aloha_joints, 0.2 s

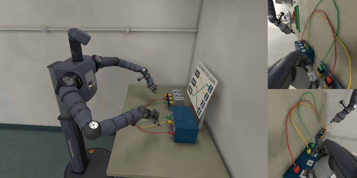R joints 63 42 -77 93 79 -35 -77, 619 -93 136, 71 9 -69, -23 97 -11, 24, tips 15 20 124, 15 74 126, 6 43 74, -10 41 65, -22 39 58. L joints 42 71 -55 89 120 -39 -125, 585 378 138, 75 1 -66, 9 99 12, 24, tips 16 -20 124, 15 -75 126, 7 -43 74, -10 -41 65, -21 -39 60. Torso joints 787. Base. Camera 593 -986 856, -14 88 -46, 99 16 0
[0.740, 1.247, -0.967, 1.550, 2.096, -0.677, -2.185, 0.25, 0.016, -0.020, 0.124, 0.015, -0.075, 0.126, 0.007, -0.043, 0.074, -0.010, -0.041, 0.065, -0.021, -0.039, 0.060, 1.094, 0.734, -1.336, 1.631, 1.384, -0.611, -1.351, 0.25, 0.015, 0.020, 0.124, 0.015, 0.074, 0.126, 0.006, 0.043, 0.074, -0.010, 0.041, 0.065, -0.022, 0.039, 0.058, 0.787, 0.000, 0.000, 0.000]

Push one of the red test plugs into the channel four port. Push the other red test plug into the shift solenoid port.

[0.716, 1.295, -0.955, 1.610, 2.112, -0.661, -2.175, 0.25, 0.016, -0.020, 0.124, 0.015, -0.074, 0.126, 0.007, -0.043, 0.074, -0.010, -0.041, 0.066, -0.021, -0.039, 0.059, 1.096, 0.766, -1.333, 1.697, 1.349, -0.624, -1.293, 0.25, 0.016, 0.020, 0.124, 0.015, 0.074, 0.126, 0.006, 0.043, 0.074, -0.010, 0.040, 0.066, -0.021, 0.039, 0.059, 0.787, 0.000, 0.000, 0.000]
